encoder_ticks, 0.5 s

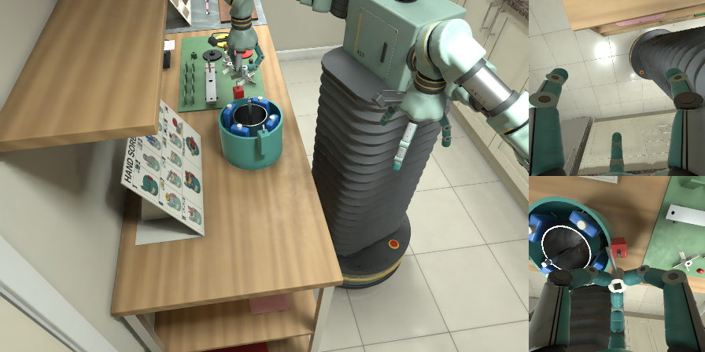R joints 97 48 -80 120 -123 124 -19, 420 -215 1101, 3 1 -100, -66 -75 -3, 18, tips 0 -16 131, 15 9 131, -15 9 131. L joints 101 74 -58 133 -127 161 -92, 276 346 1188, 0 0 -100, 1 -100 0, 142, tips 0 82 147, 71 -41 147, -71 -41 147. Torso joints 418. Base. Camera 838 748 1780, -29 -59 -75, -88 47 -3
3151,2597,1141,3412,647,3462,1833,18,0,-16,131,15,9,131,-15,9,131,3198,2884,1389,3559,600,3880,998,142,0,82,147,71,-41,147,-71,-41,147,418,0,0,2048

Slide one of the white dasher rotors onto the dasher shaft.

3146,2383,1153,3290,628,3485,2024,4,0,1,118,-8,-5,110,8,-4,109,3198,2884,1390,3561,601,3881,999,142,0,82,147,71,-41,147,-71,-41,147,418,0,0,2048
